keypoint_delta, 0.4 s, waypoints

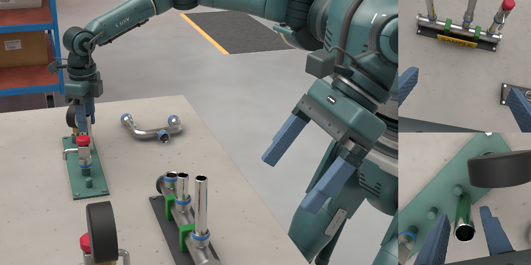R -275 583 1282, 0 100 0, 23 0 97, 38. L 118 354 617, -57 80 -17, -28 0 96, 110. Base. Camera 669, 0 43 90, 100 -1 0

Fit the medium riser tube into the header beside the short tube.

R500500499509499537491499463 L500500500 B500500500
